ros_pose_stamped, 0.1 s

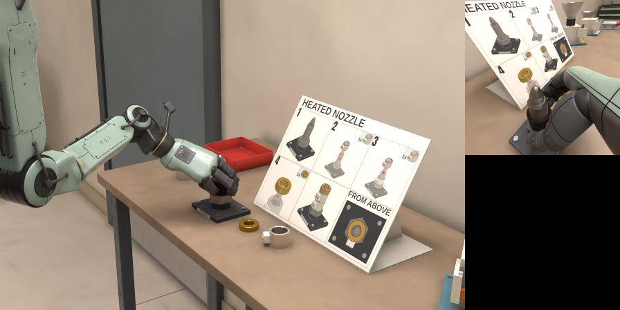R 578 -30 927, 63 4 -78, 5 -100 0, 62, tips 19 15 149, 30 96 150, 8 97 150, -13 49 79. Camera -535 -1095 1561, 69 63 -34, 67 -74 -1
pose: {position: {x: 0.5783, y: -0.0303, z: 0.9269}, orientation: {x: -0.943, y: -0.024, z: -0.332, w: 0.011}}
gripper: {position: 0.0621}
thumb: {thumb_x: 0.0191, thumb_y: 0.0154, thumb_z: 0.1485}
index: {index_x: 0.0304, index_y: 0.0963, index_z: 0.1501}
middle: {middle_x: 0.0081, middle_y: 0.0969, middle_z: 0.1500}
ring: {ring_x: -0.0133, ring_y: 0.0485, ring_z: 0.0794}

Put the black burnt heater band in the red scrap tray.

pose: {position: {x: 0.5787, y: -0.0298, z: 0.9274}, orientation: {x: -0.943, y: -0.024, z: -0.332, w: 0.011}}
gripper: {position: 0.0627}
thumb: {thumb_x: 0.0192, thumb_y: 0.0148, thumb_z: 0.1487}
index: {index_x: 0.0304, index_y: 0.0965, index_z: 0.1501}
middle: {middle_x: 0.0080, middle_y: 0.0972, middle_z: 0.1500}
ring: {ring_x: -0.0133, ring_y: 0.0485, ring_z: 0.0791}
